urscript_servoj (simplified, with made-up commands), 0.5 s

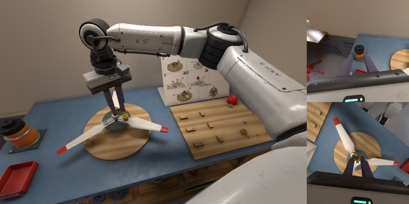R joints 99 20 -90 82 -81 95 -128, 496 -75 157, -1 0 -100, -19 98 0, 23. L joints 96 69 -85 127 -126 78 68, 542 304 225, 74 9 -67, 12 -99 0, 43. Torso joints 376. Base. Head -28 42. Camera 144 -39 492, 66 -35 -67, -47 -88 0
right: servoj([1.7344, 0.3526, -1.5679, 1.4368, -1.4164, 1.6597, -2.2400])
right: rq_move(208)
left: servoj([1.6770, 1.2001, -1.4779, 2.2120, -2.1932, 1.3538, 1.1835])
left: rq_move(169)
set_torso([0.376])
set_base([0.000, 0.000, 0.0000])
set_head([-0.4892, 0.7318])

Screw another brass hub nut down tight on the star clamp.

right: servoj([1.6800, 0.1410, -1.5728, 1.1783, -1.4718, 1.6240, -2.5303])
right: rq_move(255)
left: servoj([1.6762, 1.2002, -1.4783, 2.2127, -2.1941, 1.3523, 1.1841])
set_torso([0.377])
